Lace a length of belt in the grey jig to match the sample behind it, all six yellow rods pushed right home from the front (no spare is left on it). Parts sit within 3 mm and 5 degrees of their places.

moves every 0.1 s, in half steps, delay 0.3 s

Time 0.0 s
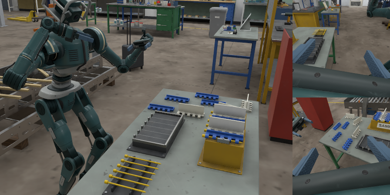C522 R432569616590533528530497405110e354605557 L487597694468511406409523534110e459648767

hold
B501501501
B505505502
B510510504
B515515506
B519520508
B524525510
B527528512
B530531513
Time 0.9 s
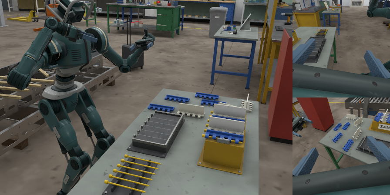C522 R440569618590533529532497405110e365605559 L493597697470511405408523532110e466648771

B533534514
B535536515
B536537516
B536538516
B536538515
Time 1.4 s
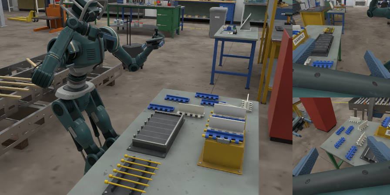C522 R465569628588533533536497407110e394605565 L514597710474511404407523528110e484648782

B536537515
B535536515
B532534514
B529531513
B526527511
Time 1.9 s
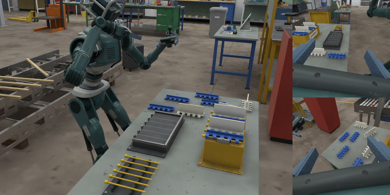C522 R495569641586533538542497409110e428605575 L540597726480511403405523522110e505648796

B523523510
B519519508
B514514506
B509509504
B504504502
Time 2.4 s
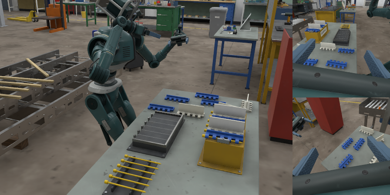C522 R517569653584533542545497411110e451605582 L558597739484511402404523518110e520648807

hold
hold
E494501
E474507
E444515
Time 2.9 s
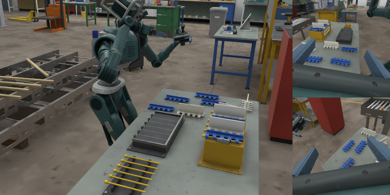C522 R522569655584533543546497411110e455605584 L562597742485511402404523517110e522648809

E417523
E408525
E421522
hold
hold
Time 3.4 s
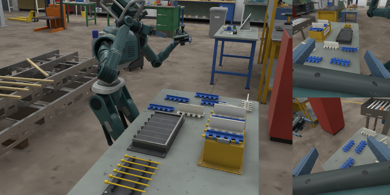C522 R522569655584533543546497411110e455605584 L562597742485511402404523517110e522648809

hold
hold
hold
hold
hold
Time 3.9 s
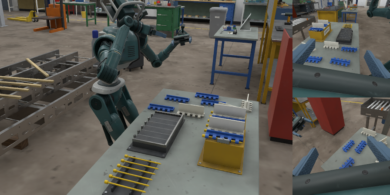C522 R522569655584533543546497411110e455605584 L562597742485511402404523517110e522648809

hold
R502500504500498500500
R502498513501492499500
R503494524504486498500e508504500
R502490534508478497500e510502504
R502484542510472495500e519508503
R503480551512468492500e526508507
R502474558517464491500e529508507
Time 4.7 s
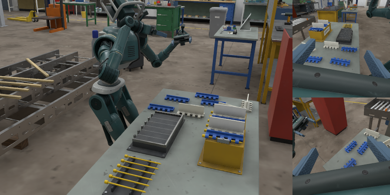C522 R522568659581532550553499415110e457605584 L562597742485511402404523517110e522648809

R499466561522460490500e534512510
R500456559528458487500e537512512
R503446556533458484500e540512515
R507440552539462484500e543510518
R515434543545468486500e546510520
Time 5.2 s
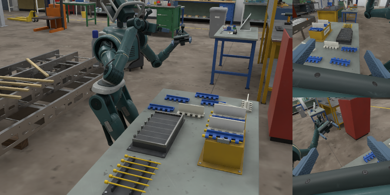C522 R523561673562516577577505437110e466608586 L562597742485511402404523517110e522648809

R526430534549474488500e551516521
R542432522553482489500e554516527
R562438512555490493500e551512527
R581450506557500500500e551510533
R601468502553512507500e553510537
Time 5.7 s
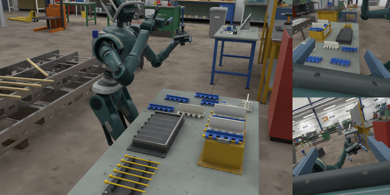C522 R527544685536476590593511466110e479611592 L562597742485511402404523517110e522648809

R620492501548524516500e555510541
R635518500539532522500e552506541
R649550505530540530500e550504543
R646572505522544536500e549502547
R640590505513548542500e548502551
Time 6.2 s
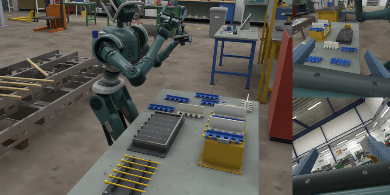C522 R553536686545440566589531467110e493613602 L562597742485511402404523517110e522648809

R631608505504550547500e544502550
R617626508494548551500e542500554
R598640510484546553500e540500555
R576650514476542556500e535500553
R552652517470538557500e533498554
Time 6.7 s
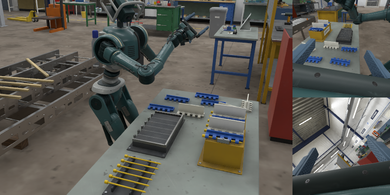C522 R590559687585457531553562442110e506614616 L562597742485511402404523517110e522648809

R531646517466532556500e530498557
R512638516462526554500e524498551
R496628513462520552500e522496550
R483612509463516547500e518496543
R478598507464514543500e515498540
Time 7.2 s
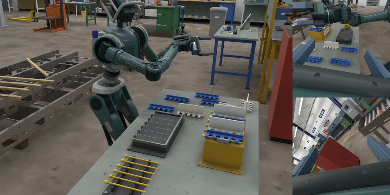C522 R605598691600509501496556417110e514615630 L562597742485511402404523517110e522648809

R473582506467510540500
R472566504471508536500
R475552501475506528500
R477540501480504522500
R482528500488502516500
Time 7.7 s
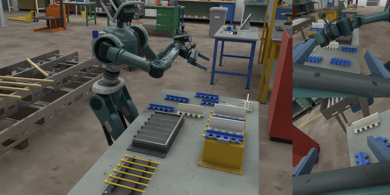C522 R600625694587545480469518407110e518614640 L562597742485511402404523517110e522648809

R490514499493502510500
R496506499496500504500
hold
R500500500500500500500
hold
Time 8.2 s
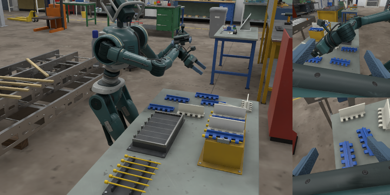C522 R595633694578555471465500406110e519613643 L562597742485511402404523517110e522648809

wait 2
R496510502500500500460
R492522503500500500460
R486540506500500500460
R483552507500500500460
R490558505500500500460
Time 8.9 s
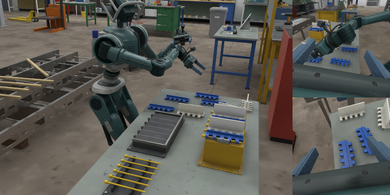C522 R595635694578555470465500406101e518615643 L562597742485511402404523517110e522648809

R500558500500500500460
R510556495500500500460
R515552495500500500460
R512538495500500500467
R508522497
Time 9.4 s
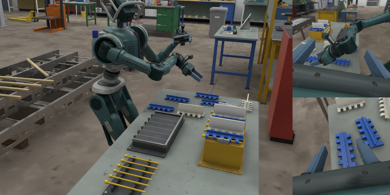C522 R593650695578555470465500406056e516622644 L562597742485511402404523517110e522648809

R504510498
hold
hold
hold
hold
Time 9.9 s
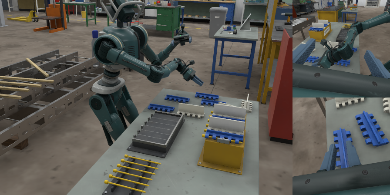C522 R595656694578554470465500406023e515624645 L562597742485511402404523517110e522648809

R503506500
R507516498
R514530496
R518542495
R518546495
R518544495
R515538495
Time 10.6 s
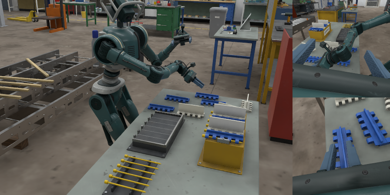C522 R598662693578554470465500406023e515626646 L562597742485511402404523517110e522648809

R512530495
R507518498
R504510501500500500477
R503506500
hold
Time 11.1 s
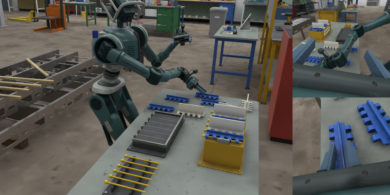C522 R602671692578554470465500406023e514629649 L562597742485511402404523517110e522648809

hold
hold
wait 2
R499490499
R498476496
R496454486
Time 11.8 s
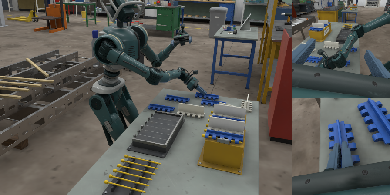C522 R602672692578554470465500406005e514629649 L562597742485511402404523517110e522648809

R490440472
R479438446
R470448422
R465460407
R462470401
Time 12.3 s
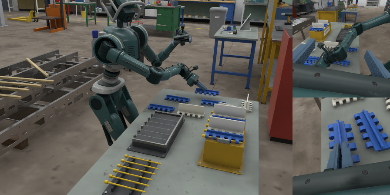C522 R599660686578555470465500406005e514625640 L562597742485511402404523517110e522648809

R461478400
R459484399
R457486399
R452488401
R446490405500500500500
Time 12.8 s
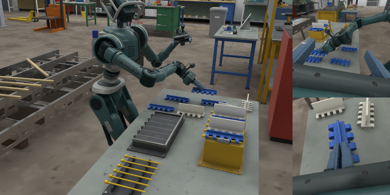C522 R589652660578555471465500406005e503621615 L562597742485511402404523517110e522648809

R440490408
R437490411
R433490416
R426492420500500500500
R421494423
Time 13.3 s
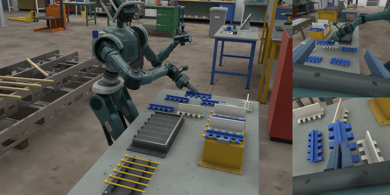C522 R574649635579555471465500406005e481616595 L562597742485511402404523517110e522648809

R418494426
R417494431
R416496435
R415498436500500500500
R419500440
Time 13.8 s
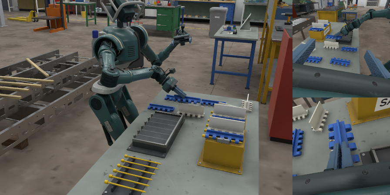C522 R553648615579555471465500406005e451608584 L562597742485511402404523517110e522648809

R425506446
R440510456
R454514467
R471516479
R487514488
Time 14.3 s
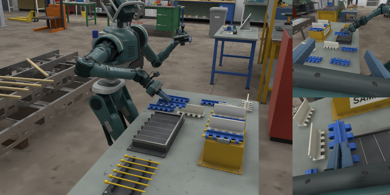C522 R532648600579555471466500406005e424596586 L562597742485511402404523517110e522648809

R496508496
hold
hold
hold
hold
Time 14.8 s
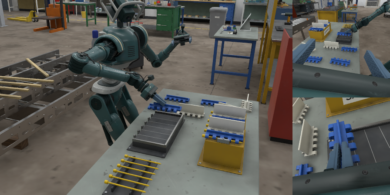C522 R528651597579555471465500406005e420594587 L562597742485511402404523517110e522648809

hold
R501498499
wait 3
R500508500
R500516500
R497528497
R497534494499500499500
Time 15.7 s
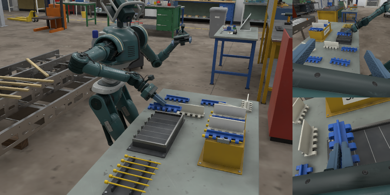C522 R528652597579555471465500406005e420594587 L562597742485511402404523517110e522648809

R498536496
R500532500
R500524500
R499518499
R499512501
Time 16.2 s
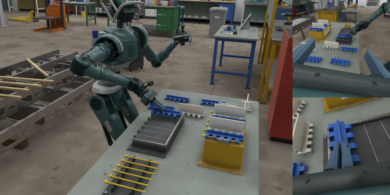C522 R528660596579554471466500406005e423597586 L562597742485511402404523517110e522648809

R500508500
hold
hold
R500500500500500500512
hold
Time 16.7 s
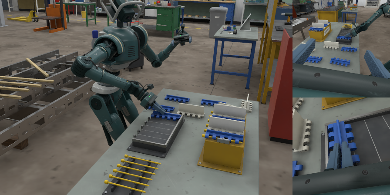C522 R528663596579554471466499406005e424598586 L562597742485511402404523517110e522648809

R500498500
R500496500
R500490500
R501482501
R507472504
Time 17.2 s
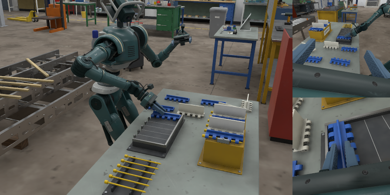C522 R528663596579554471466499406017e424598586 L562597742485511402404523517110e522648809

R519466509500500500506
R543468518500502500500
R565474526500504500500
R584478532500508500500e593542487
R594482536500510500500e614542493
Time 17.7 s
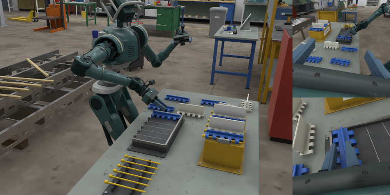C522 R532656598579554470465500406023e426598585 L562597742485511402404523517110e522648809

R597486539499512499500
R594492539499512499500
R595492538499512499500
R595494538500514500500
R597494539501514499500
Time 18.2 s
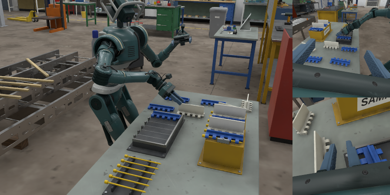C522 R557652608576554463457499410023e455609585 L562597742485511402404523517110e522648809

R596494540500512497500
R594496539499512499500
R595498538499512499500
R597502539500512500500
R595502538500512497500
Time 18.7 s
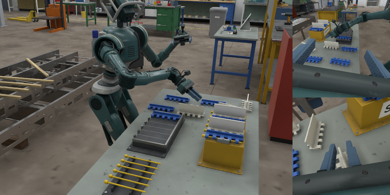C522 R583650618571553454446500416023e484616597 L562597742485511402404523517110e522648809

R589506532500510497500
R581510527
R568514521
R550518513
R531518504
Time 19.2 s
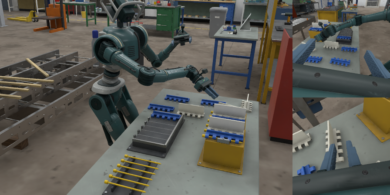C522 R607652627567553447438500421023e506617617 L562597742485511402404523517110e522648809

R517516499500500500500
hold
hold
R500500497
hold
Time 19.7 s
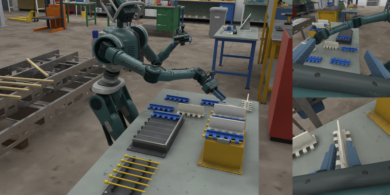C522 R615656629566553447438500421023e511618625 L562597742485511402404523517110e522648809

R501502499
R506504497
R511508494
R518514492499500499500
R521518492
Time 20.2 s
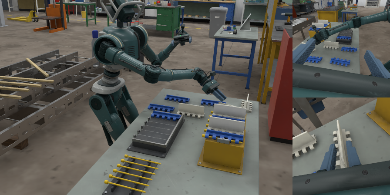C522 R615656628567553447438500421023e511618626 L562597742485511402404523517110e522648809

R519526491
R515532489
R511534491
R510528492
R505518494
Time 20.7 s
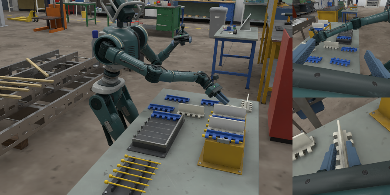C522 R620662626567552447438499421023e513619631 L562597742485511402404523517110e522648809

R504510498500500500477
hold
R500502500
hold
hold
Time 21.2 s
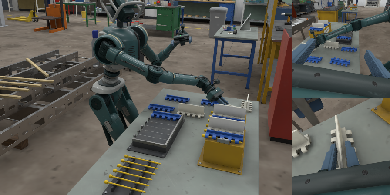C522 R621666625567552447438499421010e514621635 L562597742485511402404523517110e522648809

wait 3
R501490499
R499474499
R493444499
R482424500e490466451
R460418496500496500500
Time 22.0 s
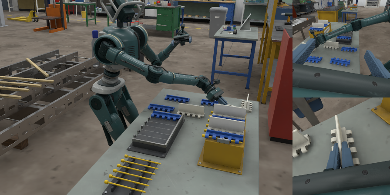C522 R621664624567553447438499421006e514620633 L562597742485511402404523517110e522648809

R437420495500492500500
R415436493499492499500
R399454492499490499500
R392472491500490500500
R389482489500490500500
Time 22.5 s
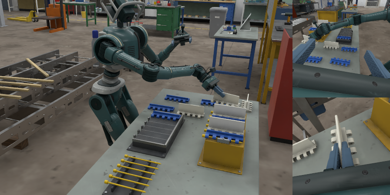C522 R608645623569552450442500419006e505613614 L562597742485511402404523517110e522648809

R389490486500490500500
R390494479500490500500
R392496470500490500500
R393498463499490501500
R397498456500490500500
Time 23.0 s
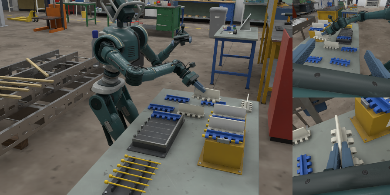C522 R579640620574552457450500413006e482612594 L562597742485511402404523517110e522648809

R401500451500490500500
R405502444500490500500
R409504437499490499500
R411506431499490499500
R416508429500490500500
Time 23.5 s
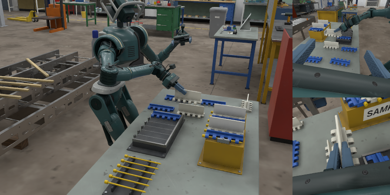C522 R552640608577552464458499409006e449605583 L562597742485511402404523517110e522648809

R421510432
R427516437500496500500
R441522449
R457524461
R476524479
